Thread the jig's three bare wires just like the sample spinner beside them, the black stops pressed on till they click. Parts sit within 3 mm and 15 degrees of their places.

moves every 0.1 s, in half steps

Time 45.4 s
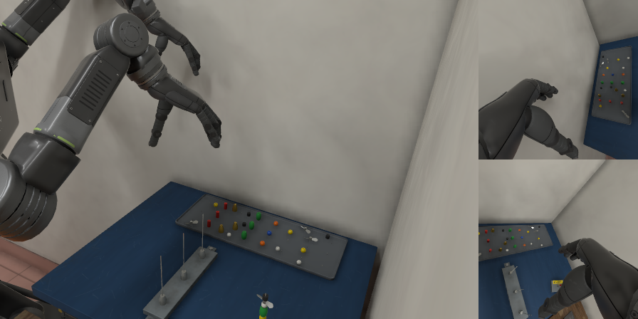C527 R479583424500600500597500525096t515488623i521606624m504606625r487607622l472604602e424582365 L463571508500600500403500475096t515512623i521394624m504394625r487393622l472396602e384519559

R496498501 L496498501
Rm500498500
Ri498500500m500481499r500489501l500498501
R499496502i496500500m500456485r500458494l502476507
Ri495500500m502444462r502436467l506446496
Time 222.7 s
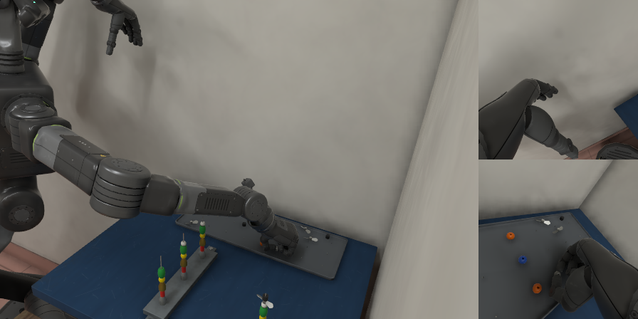C527 R538675453497599517599500514001t518534606i519556609m506544570r490540562l479539556e451600406 L428559521495599509455506411096t515512623i521394624m504394625r487393622l472396602e368524555

Rm500500497r500501498l500501498
R496492501
R496484499r500501499
R488472495502502499500
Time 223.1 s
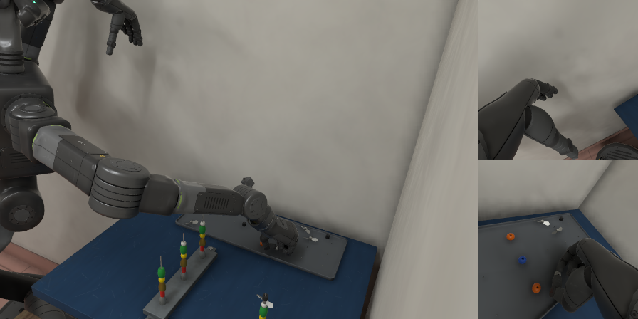C527 R538674453497599517599500514001t517534607i518556609m507544568r490541561l478540555e450600406 L428559521495599509455506411096t515512623i521394624m504394625r487393622l472396602e368524555

R475460486500506500500
R456450471500510500500
R437440456500516500500
R422436446500520500500
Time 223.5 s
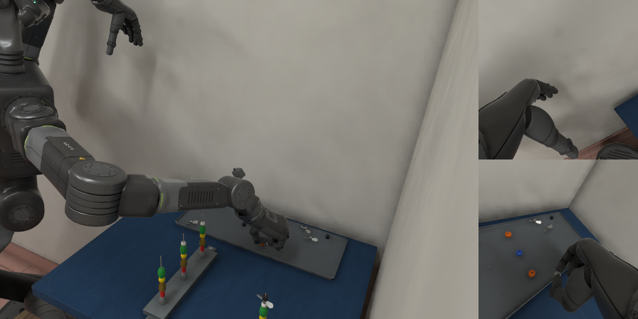C527 R529664447499598517600500506001t517534607i518556609m507544568r490541560l478540555e442598398 L428559521495599509455506411096t515512623i521394624m504394625r487393622l472396602e368524555

R416434441500520500500
R414434442500520500500
R416434441500520500500i501495498
R417434443501522502500i501495497
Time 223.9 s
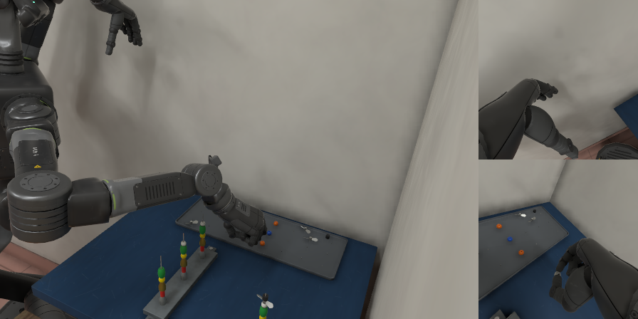C527 R513651435503598517600499492001t517534607i518555609m507544568r490541560l478540555e424597386 L428559521495599509455506411096t515512623i521394624m504394625r487393622l472396602e368524555

R416434441501522502500m500500499r500501499l500500499e406512463
R417436443501520502500i501495497e408516471
R417436443501520502500e405516476
R414442440501522502500e405508482
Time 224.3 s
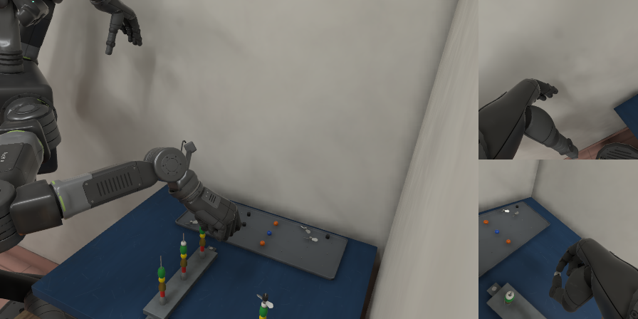C527 R497639423505598517597499477001t517534607i519555609m507544567r490542560l478540554e406600379 L427559521495599509455506411096t515512623i521394624m504394625r487393622l472396602e368524555

R409454437499522502500e398512486
R406468436501524502500e391512492
R404482434501524502500e387514500
R409494437501522502500e390514507
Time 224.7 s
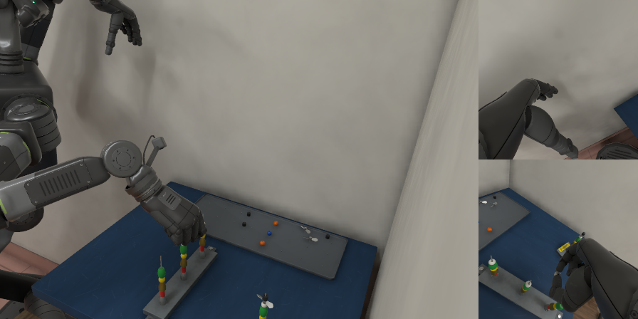C527 R478634410508598517592499461001t517534607i519555609m507544567r490542560l478540554e385602378 L427559521495599509455506411096t515512623i521394624m504394625r487393622l472396602e368524555

R422502446501520502500e406512513
R443516461499514502500e431512514
R471522479499508502500
R490522495
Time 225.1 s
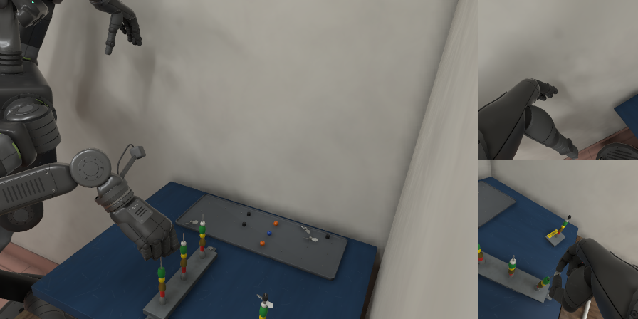C527 R469636403509598516589499454001t517534607i519555609m507544567r490542560l478540554e370605380 L427559521495599509455506411096t515512623i521394624m504394625r487393622l472396602e368524555

Rt500502499m500500501r500499500l501500501
R501502502r500499501
hold
hold
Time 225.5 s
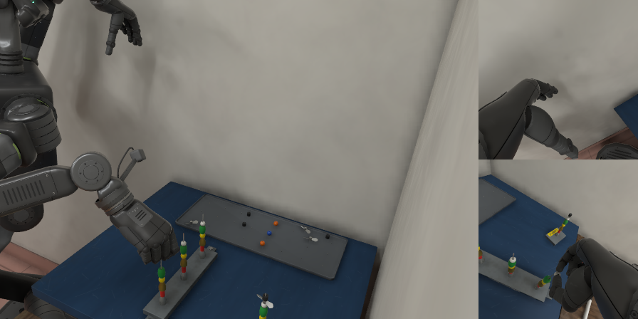C527 R468638403508598516589500454001t517534607i519555609m507544568r490541560l479540555e369605380 L427559521495599509455506411096t515512623i521394624m504394625r487393622l472396602e368524555

hold
hold
R504500505
hold
R503498503
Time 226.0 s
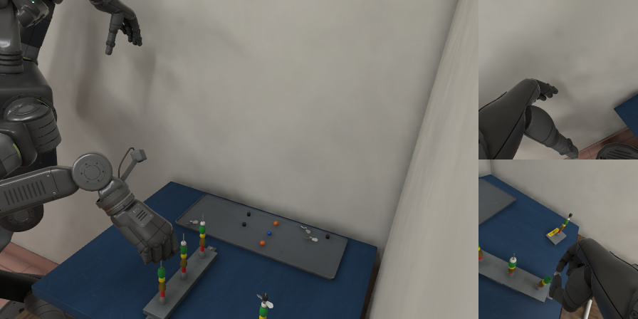C527 R469638403508598516589500454001t517534607i519555609m507544568r490541561l479540555e370605380 L427559521495599509455506411096t515512623i521394624m504394625r487393622l472396602e368524555

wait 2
R501498504
R503498503501500504500
R506498505502500514500
R507498504504500522500
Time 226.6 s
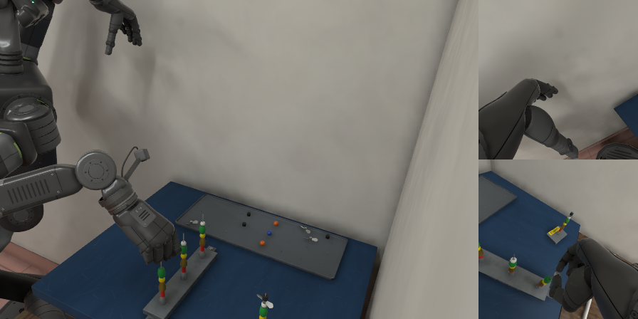C527 R469638403503599517589505454001t518534607i519555609m507544568r490541561l479540555e372603379 L427559521495599509455506411096t515512623i521394624m504394625r487393622l472396602e368524555

R507498504505500526500
R505500503504500520500
R501500502
R499504502
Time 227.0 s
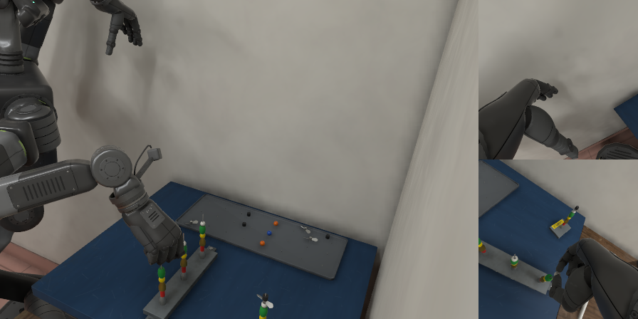C527 R470638403492598519588516454001t518534607i519555609m507544568r490541561l479540555e378600378 L428559521495599509455506411096t515512623i521394624m504394625r487393622l472396602e368524555

R499508502
R501512502
R501514502
R501520502e501510502
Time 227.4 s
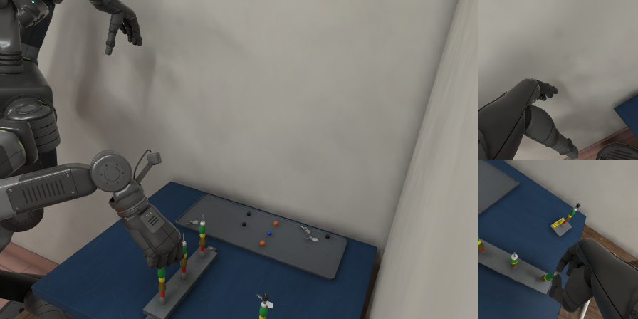C527 R469641403492598519587516454001t518534607i519555609m507544568r490541561l479540555e378600378 L427559521495599509455506411096t515512623i521394624m504394625r487393622l472396602e368524555

R501528504
R501530504
R501524504
R501514502
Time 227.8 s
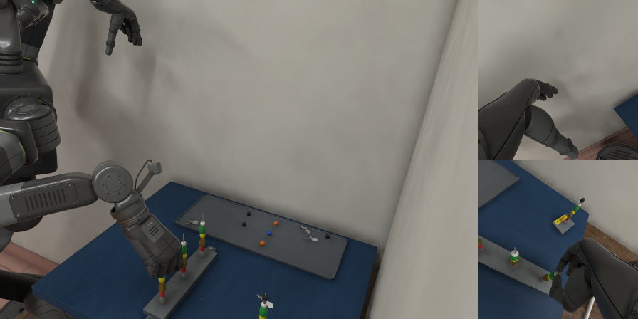C527 R469647403492598519587516454001t518534607i519555609m507544568r490541561l479540555e377601378 L427559521495599509455506411096t515512623i521394624m504394625r487393622l472396602e368524555

R501506502
hold
hold
hold
R501496504t500501500i501498499
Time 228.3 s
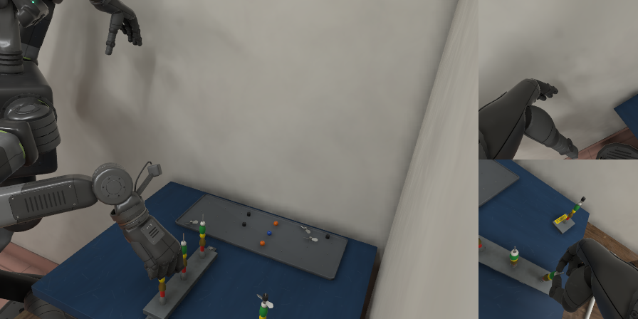C527 R469648403492598519587516454001t518534607i519555609m507544568r490541561l479540555e377601378 L427559521495599509455506411096t515512623i521394624m504394625r487393622l472396602e368524555

R501494504t501500500i500500501
R501494504t500499500i500501500
R501492504t500498500i499502500
R501482502t500495500i499508499m500500502r500500502l500500502
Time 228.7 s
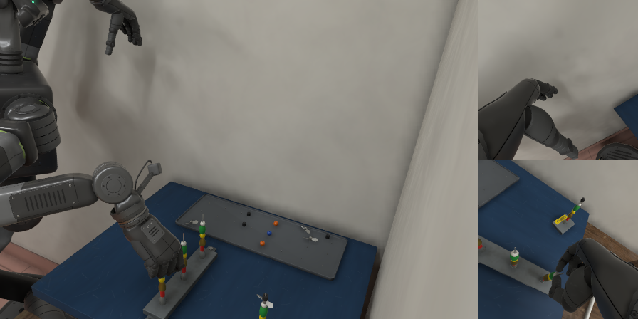C527 R469647403492598519587516454002t518533607i519556609m507544568r490541561l479540555e377601378 L427559521495599509455506411096t515512623i521394624m504394625r487393622l472396602e368524555

R501468502t500493501i499510499l500499502
R501450504t499496500m500501503l500499504e506498498
R501438510t500499499m500500505r500500502e514498498
R503442532500504500500t500501499r500500502e522494496
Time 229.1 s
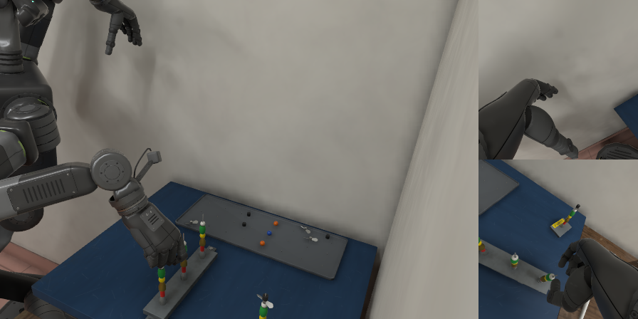C527 R470638403493598519588515454013t517527607i518566608m507544571r490541563l478539558e379600378 L427559521495599509455506411096t515512623i521394624m504394625r487393622l472396602e368524555

R507456558499508498500r500500502e539488497
R509476589497510497500r500500502e555488496
R513488607496512495500e575488499
R520496617496514495500r500499501e599486502
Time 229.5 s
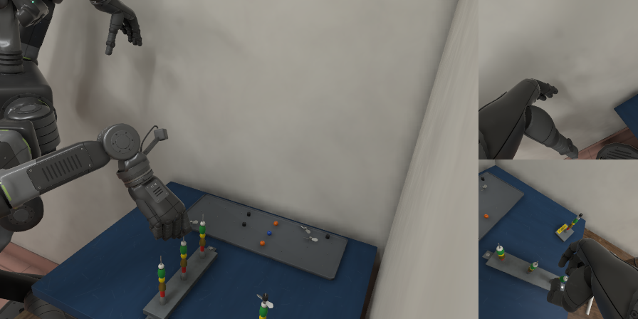C527 R471633418496598518585513448012t518528606i518566608m507544574r490541565l478539559e389598377 L427559521495599509455506411096t515512623i521394624m504394625r487393622l472396602e368524555

R530498616498514492500e618488511
R537500612498514492500
R539502612498512494500
R532510609498512494500
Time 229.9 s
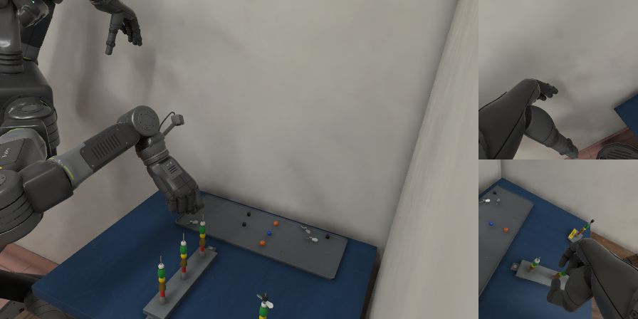C527 R478633439502599516580508441012t518528606i518566608m507544574r490540566l479539559e414595382 L427559521495599509455506411096t515512623i521394624m504394625r487393622l472396602e368524555

R523524606496512495500
R514548596496510495500
R509570587499510496500
R502584579499508496500
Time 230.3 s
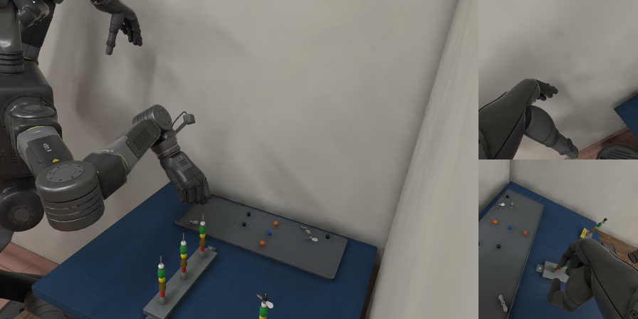C527 R481642458507599514576504435012t518528606i518566608m507544574r490540566l479539559e436596393 L428559521495599509455506411096t515512623i521394624m504394625r487393622l472396602e368524555

R495586576499508496500
R483588572499508496500
R475586566499508496500e561530567
R477580557499508496500e551534566
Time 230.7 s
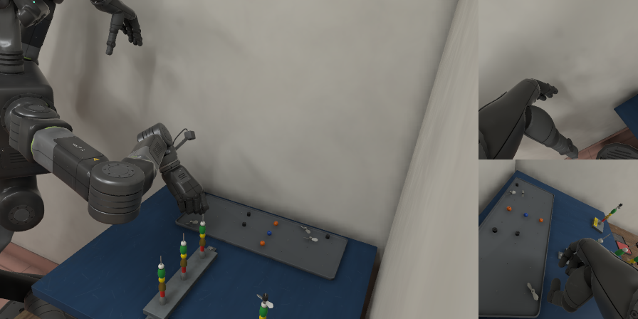C527 R479659472510599513572502431012t518528606i518566608m507544574r490540566l479539559e451602407 L428559521495599509455506411096t515512623i521394624m504394625r487393622l472396602e368524555

R487566550499506496500e540534559
R494552535499504498500e525530543
R498538521
R499518511
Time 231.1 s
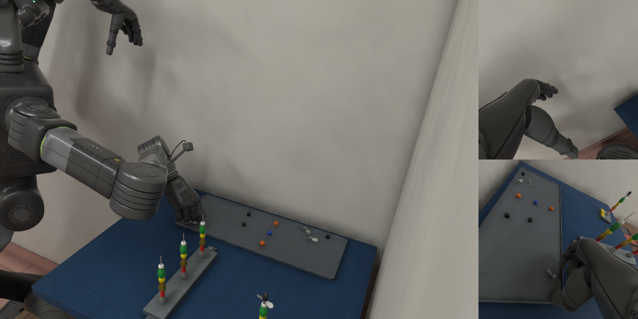C527 R478670479512599512570500429012t518528606i518566608m507544574r490540566l479539559e457608416 L428559521495599509455506411096t515512623i521394624m504394625r487393622l472396602e368524555

R499506504
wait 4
R498498501
hold
hold
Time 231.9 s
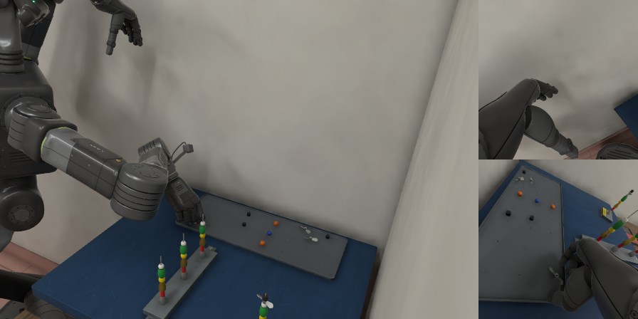C527 R478671480512599512570500429012t518528606i518566608m507544574r490540566l479539559e457608416 L428559521495599509455506411096t515512623i521394624m504394625r487393622l472396602e368524555

R497502497499502498500t500501499i500498499
R496506493t500504499i500496499m500500499r500500499l500500499
R496514493t500501500i500499500m499500500r500500501l500500501
R498518499t500503499i500498499m500500499r500500499l501500500
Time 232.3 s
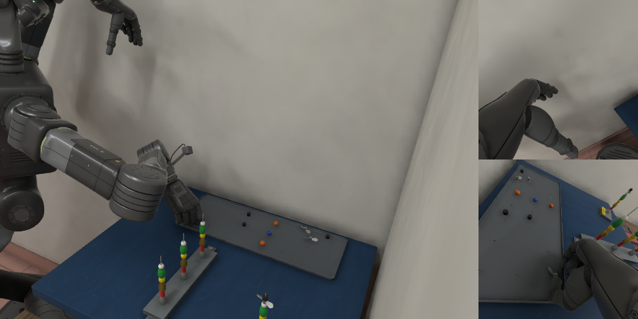C527 R477673478513599512569500428008t518530606i518563607m506544573r490540565l478539559e456609416 L428559521495599509455506411096t515512623i521394624m504394625r487393622l472396602e368524555

R498514501t500499500i500499500m500500501r500500501l501500501
Rt500502499i500497499m500500499r500500499l500500499
Rt500499501i500501501m500500501r500500501l500500501
R499498502t500500501i500501501
Rl500500501
